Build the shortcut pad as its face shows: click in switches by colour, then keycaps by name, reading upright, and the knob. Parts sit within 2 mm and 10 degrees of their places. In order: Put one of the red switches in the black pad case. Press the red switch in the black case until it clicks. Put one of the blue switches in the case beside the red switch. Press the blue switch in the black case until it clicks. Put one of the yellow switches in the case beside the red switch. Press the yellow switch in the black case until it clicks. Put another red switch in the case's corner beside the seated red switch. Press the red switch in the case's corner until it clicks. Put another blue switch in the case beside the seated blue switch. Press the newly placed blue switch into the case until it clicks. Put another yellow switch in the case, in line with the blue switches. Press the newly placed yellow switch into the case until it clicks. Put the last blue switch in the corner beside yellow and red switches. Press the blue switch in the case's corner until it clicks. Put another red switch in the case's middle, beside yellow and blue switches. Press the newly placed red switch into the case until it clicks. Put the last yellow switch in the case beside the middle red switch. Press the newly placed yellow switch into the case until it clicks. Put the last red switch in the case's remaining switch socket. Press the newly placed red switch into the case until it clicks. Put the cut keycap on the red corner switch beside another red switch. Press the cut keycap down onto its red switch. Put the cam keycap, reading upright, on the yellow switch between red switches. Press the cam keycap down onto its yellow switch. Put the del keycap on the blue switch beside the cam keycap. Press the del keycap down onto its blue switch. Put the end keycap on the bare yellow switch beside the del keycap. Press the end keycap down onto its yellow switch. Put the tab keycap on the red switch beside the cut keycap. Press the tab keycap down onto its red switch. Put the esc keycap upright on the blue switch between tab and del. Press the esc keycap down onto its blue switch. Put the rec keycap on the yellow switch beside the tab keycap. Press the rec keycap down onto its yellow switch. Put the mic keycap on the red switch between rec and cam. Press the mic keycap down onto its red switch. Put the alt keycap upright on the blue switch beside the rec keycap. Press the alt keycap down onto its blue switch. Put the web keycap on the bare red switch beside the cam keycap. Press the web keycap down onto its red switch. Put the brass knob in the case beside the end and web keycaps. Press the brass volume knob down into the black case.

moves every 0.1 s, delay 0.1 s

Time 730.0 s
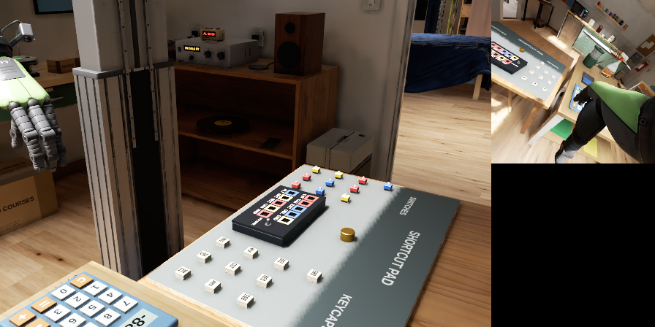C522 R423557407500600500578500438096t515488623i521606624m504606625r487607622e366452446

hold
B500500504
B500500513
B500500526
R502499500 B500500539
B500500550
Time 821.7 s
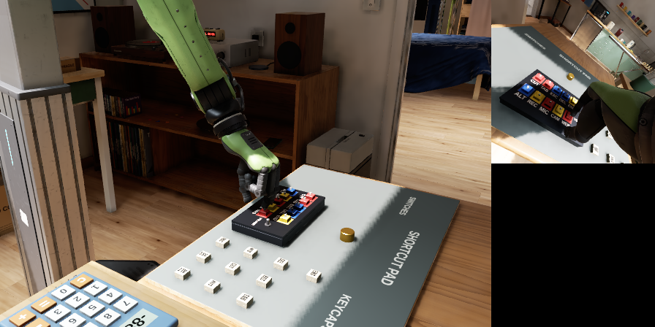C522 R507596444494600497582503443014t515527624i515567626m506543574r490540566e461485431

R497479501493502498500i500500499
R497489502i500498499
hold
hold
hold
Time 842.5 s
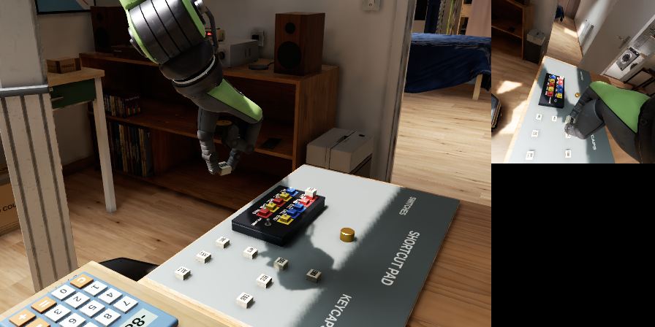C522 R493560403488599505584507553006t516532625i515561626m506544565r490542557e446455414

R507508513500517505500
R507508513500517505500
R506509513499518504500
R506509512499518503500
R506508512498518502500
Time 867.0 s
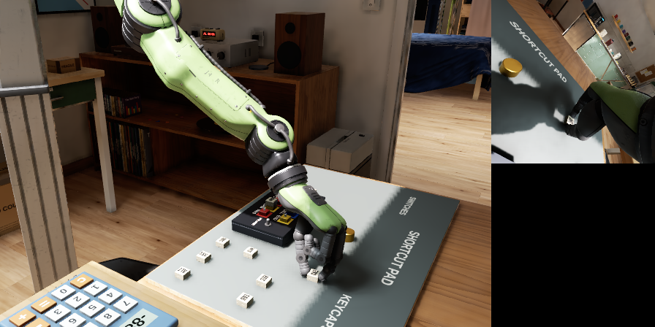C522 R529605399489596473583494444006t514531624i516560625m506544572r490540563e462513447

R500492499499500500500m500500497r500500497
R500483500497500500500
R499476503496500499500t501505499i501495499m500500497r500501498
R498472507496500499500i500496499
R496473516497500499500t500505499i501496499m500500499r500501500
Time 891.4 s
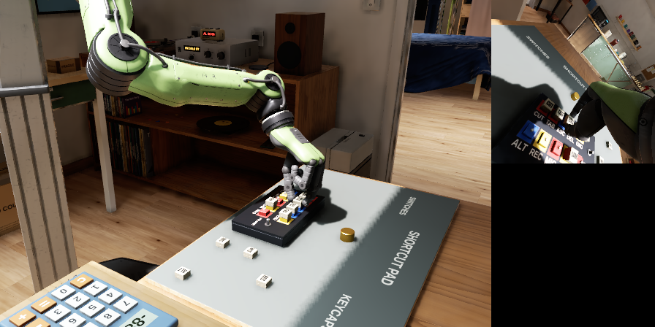C522 R528596447488597480582498443008t515530624i515562626m506544568r490541560e447530442

Rt500497500i499504500
Rt500498500i499504500m500500502r500500502
Rm500499503r500499504
Rm500499504r500499504
R500496501i500501500m500499503r500499503
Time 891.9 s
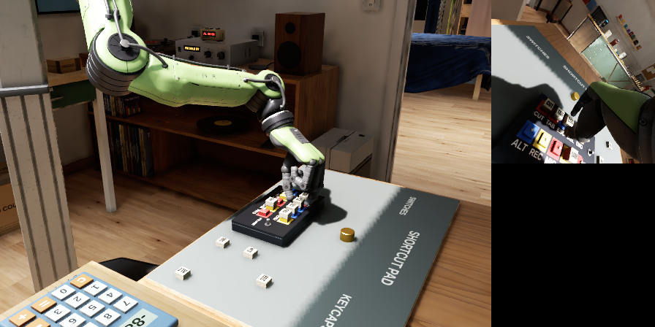C522 R528596447488597480582498443013t515527624i515566625m506544570r490540563e447530442

R498492502499500500500m500500502r500500502
R495491504m500500502
R491493506r500500501
R490497507
R492501507501500500500
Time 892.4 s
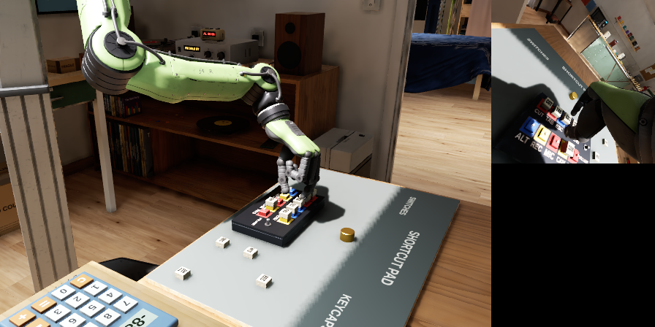C522 R525593449488597479582498443013t515527624i515567626m506543573r490540566e446529440

R495506503501500501500
R497510500501500501500m500501501
R499511498
R498515497501500501500
R498515497
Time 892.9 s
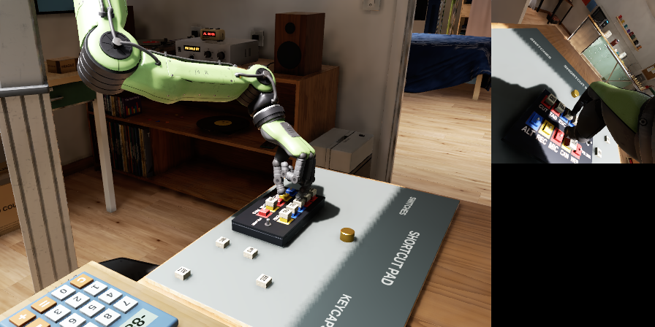C522 R524594450489597480582498443014t515527624i515567625m506544574r490540566e444529440

hold
hold
hold
R497505499500501502500
R496496498499501501500i500502502
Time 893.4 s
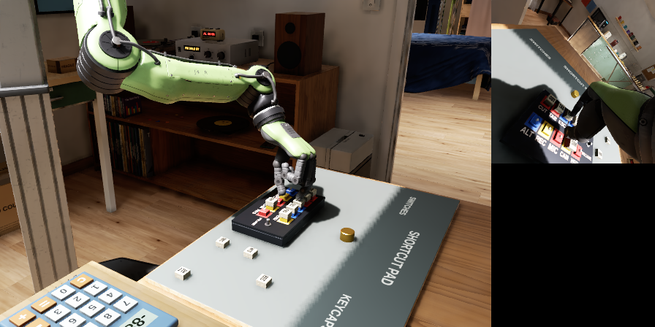C522 R524594450489598481583498444013t515527624i515566625m506544574r490540566e444529440

R495487490498500497500i500502501
R493481482498499493500i500500501
R489488469499498491500i500499499
R486497456500498491500
R486503449502499493500
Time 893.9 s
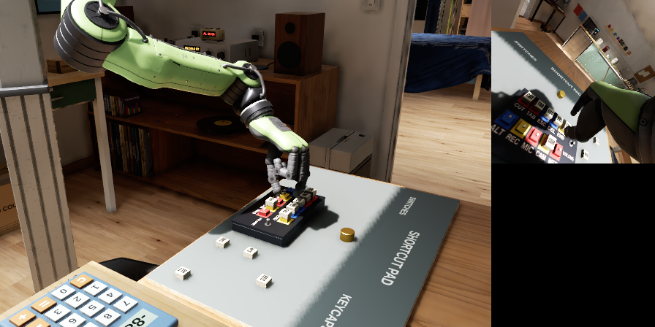C522 R520589438500597477582487445014t515527624i515567626m506544574r490540566e442518429

R486504449504499496500
R486504450505500498500
R486503450506501500500
R487504449507501503500
R488506451508502504500
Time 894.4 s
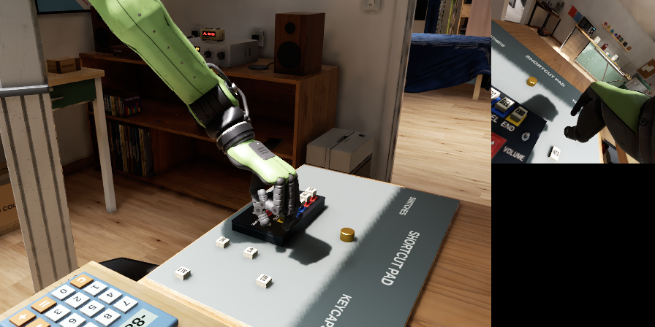C522 R513590411504599486582489444014t515527624i515567625m506544575r490540566e448489415

R490512460511502502500
R492518471512500498500
R494521484511499496500
R497520494509498495500
R500513500506499496500
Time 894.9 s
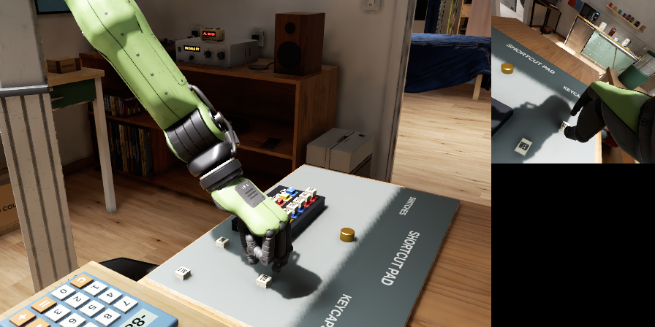C522 R509599395506600506582499443014t515527624i515567625m506544575r490540566e443491415

hold
hold
hold
R500507500499499499500t500503500i500497500
R500514500498498498500t500504500i500496500
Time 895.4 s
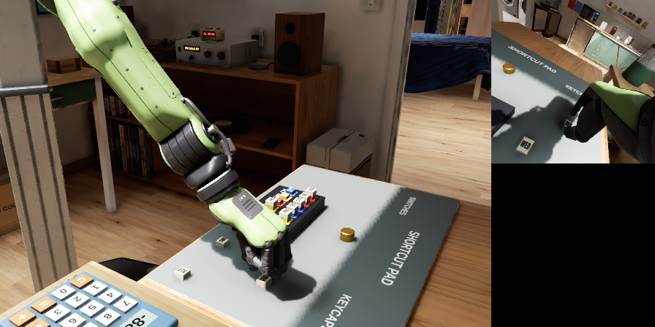C522 R509601395508599509583498444014t515527624i515567625m506544575r490540566e440497416

R499512500t500504500i500496500
R500505500t500504500i500496500
R500501500500499500500t500504500i500496500
Rt500504500i500495500
R500501500500500500500t500503499i500497499m500500499
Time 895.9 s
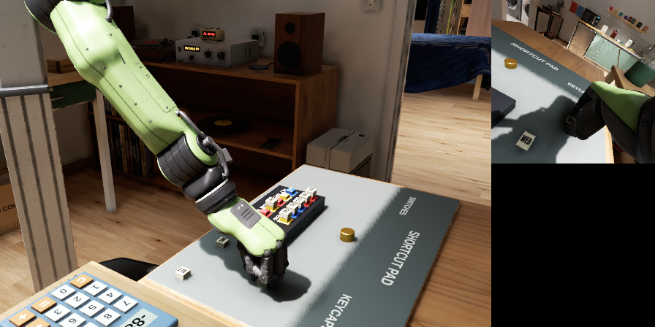C522 R509605395510599508584496446007t515531625i515562626m506544575r490540566e438503419

Rt501507498i501494498m500500497r500501498
Rr500500497
R500500499t500508498i501493498m500500497r500500497
R501491499498501502500m500500497r500500497
R502480501495502504500t500508498m500500497r500500497
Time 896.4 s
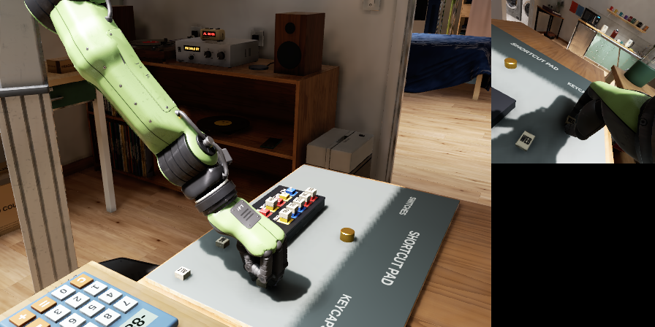C522 R508605395509599508584497445006t515532624i516561625m506544571r490540563e438503419

R503472507493503506500t501508498m500500497r500500497
R503471515492503506500
R505478530493502503500m500500497r500501498
R507487542496500500500
R507494546499499497500m500500497
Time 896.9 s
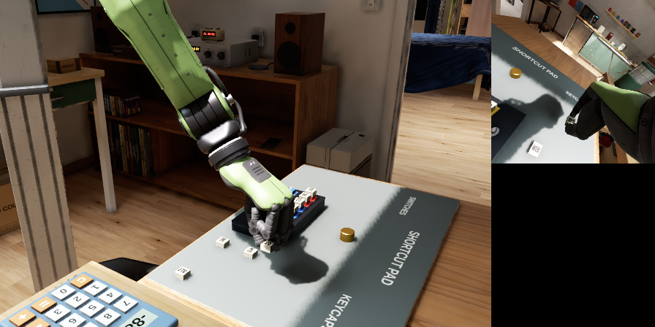C522 R511592404502600495582496442006t515532624i515561625m507544567r490541559e451483415

R508497547501499496500r500501499
R508498548502498495500
R509499549503498496500
R510500549504499496500
R510499549504499497500
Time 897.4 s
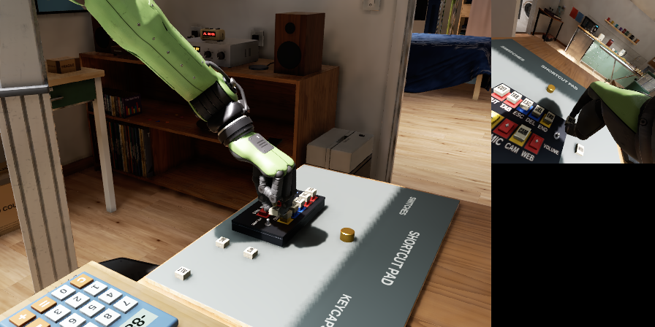C522 R515591430509600498582491444006t515532624i515561625m507544565r490542558e446492416

R510498548504499498500
R510499546504499498500
R509501542504500499500
R508504535503500500500
R505509523503500501500
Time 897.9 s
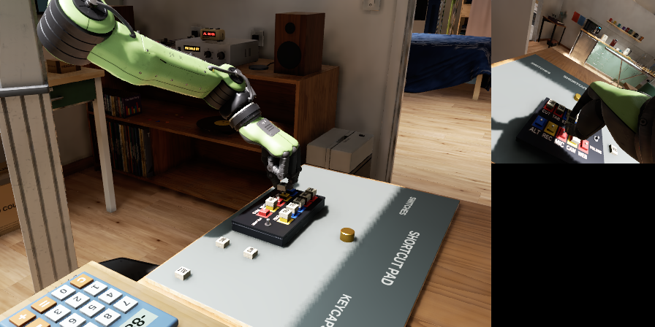C522 R521591454512599505582492444006t515532624i515561625m507544564r490542557e438514425

R502512512502500501500
R501509505501500501500
hold
hold
hold
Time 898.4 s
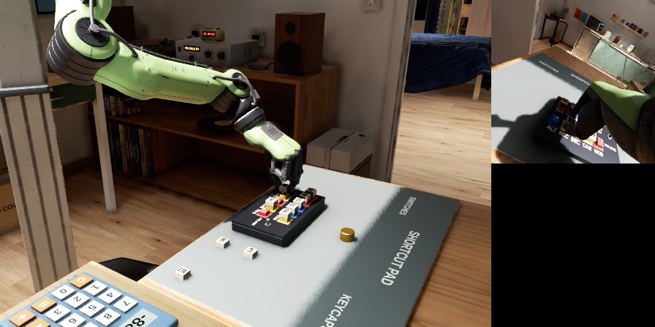C522 R522595459511599507583495444006t515532624i515561625m507544564r490542557e436523432

R500500498500501500500
R500501497501502500500
R500503498501502500500
R500505499
hold
R500501500
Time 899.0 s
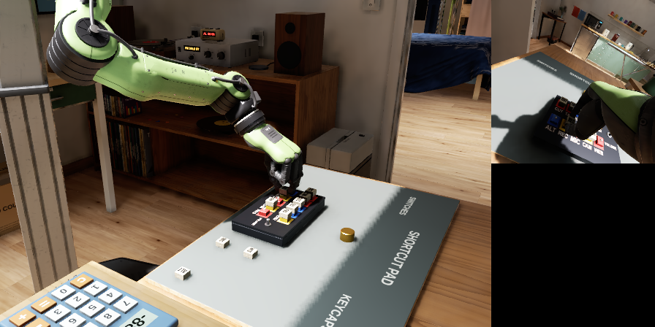C522 R522596458511599508581496442006t515532624i515561625m507544564r490542557e436524433

hold
hold
hold
Rt501506499i501495499
Rt500502500i500498500
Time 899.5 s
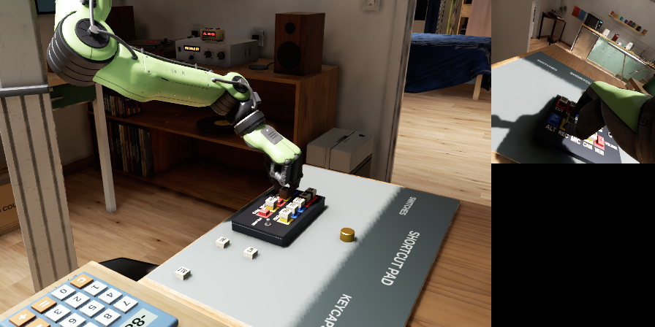C522 R522596459511599508581496442006t515532624i515561625m507544564r490542557e436524433

Rt500499500i500501500
Rt500498500i500502500
R500500500t500497499i500503499
Rt500497500i500504500
Rt500497500
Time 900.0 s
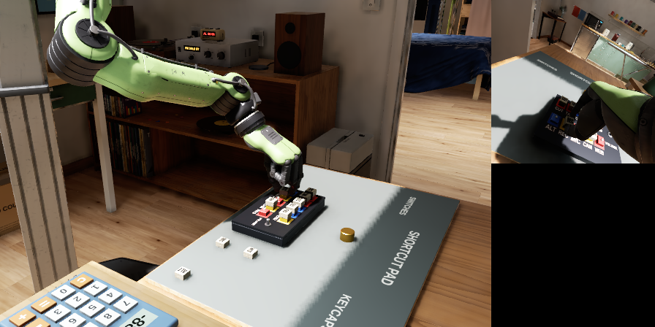C522 R522596458511599508581496442010t515529624i516563625m507544564r490542557e436524433

Ri499503500m500499504r500499504
Rm500500504r500499505
R500497501m500500503r500499506
R499493502m500500502r500499504
R496492504m500500502r500499503
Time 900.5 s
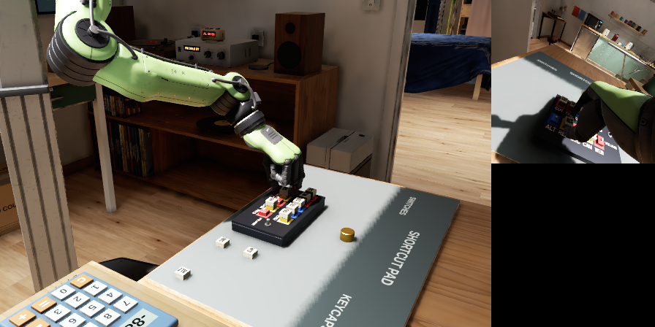C522 R522596459511599508581496442014t515527624i515567625m507544568r490541563e436524433

R493493506
R492496507m500500502r500500501
R493499507501500501500m499500502
Rm499500502
Rm500500502
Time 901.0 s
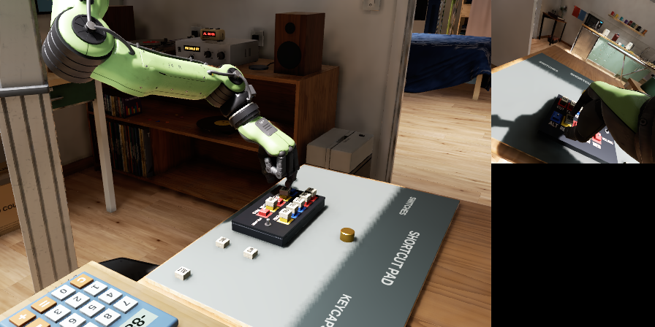C522 R519593461510599508581497442014t515526624i515568625m507543571r490540566e435522431

Rm500500502
R499500501m500500502
R500500500500499500500m500500502
R506499495499493498500
R512498491498487496500
R509499493498486497500
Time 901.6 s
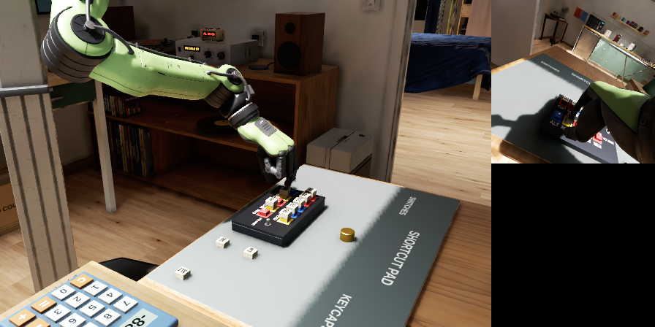C522 R520593461511599508584495446014t515526624i515568625m506543574r490540566e435521430

R503501497499488498500
R500505500499493499500
R500508500500498500500
R501506501500500500500
hold
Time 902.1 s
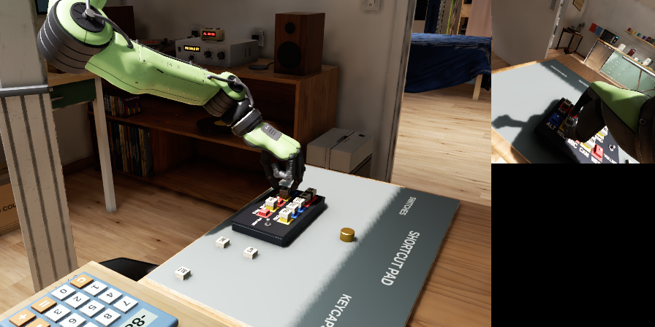C522 R522595459512599509592492461014t515526624i515568625m506543574r490540566e436518428

R500500500
R500500500500500500500
Rt500505500i500496500
R500503500
R500505499t500505500i500495500
Rt500505500i500495500
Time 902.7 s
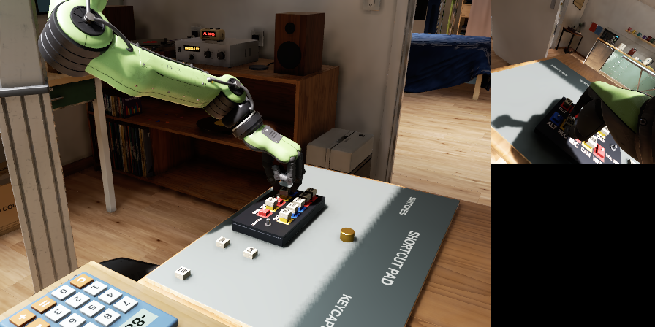C522 R522596459512599509592492461009t515530624i515565625m506543574r490540566e436519429

R500501500t501500500i500495500
Rt500499500i501495500
R500500501500501500500t501505499i501496499
R500500501500505501500t500510497i501494497m500500497r500500497
R500500500501509501500
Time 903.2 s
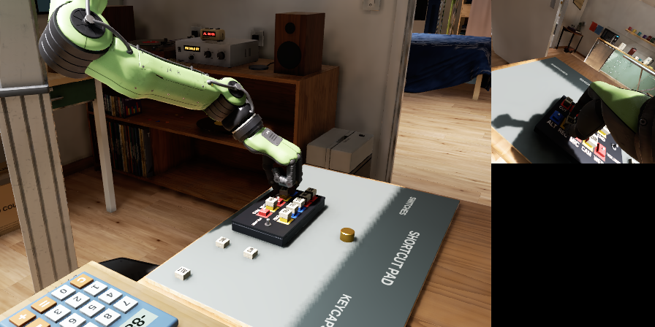C522 R522597459512599509591493460007t515530625i516561626m506543574r490540566e435520429

R500500500501511501500t501510498i501493498m500500497r500500497
R500500500501510502500t501509498m500500497r500500497
R500500500500506501500i501492498m500500497
R500500500m500500497r500500497
hold
